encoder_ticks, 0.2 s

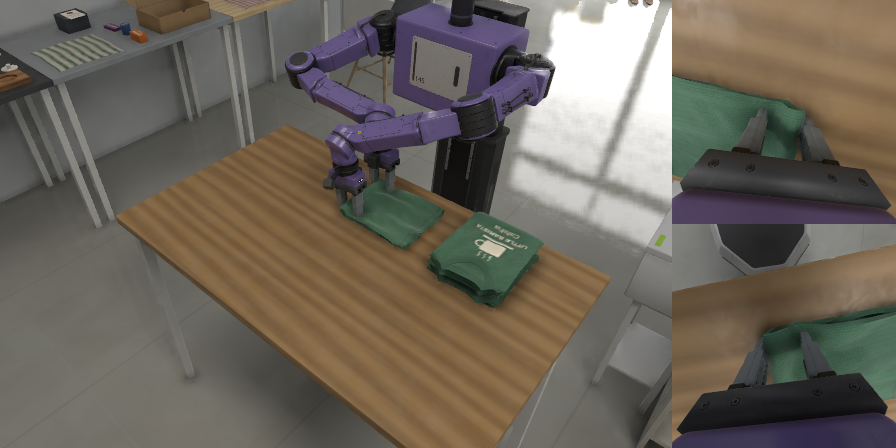R joints 73 28 85 118 -81 -96 118, 349 -3 18, 1 11 -99, -5 99 11, 45. L joints 95 9 66 81 -56 -88 -82, 492 4 19, -2 11 -99, 5 -99 -11, 45. Torso joints 723. Base. Camera 1325 799 941, -53 -55 -65, -71 71 -2
2884,2372,3016,3396,1130,961,3385,45,3126,2145,2793,2967,1407,1050,1117,45,723,0,0,2048

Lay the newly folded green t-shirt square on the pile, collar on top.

2886,2362,3015,3389,1131,961,3388,40,3127,2158,2793,2978,1401,1058,1113,40,722,0,0,2048
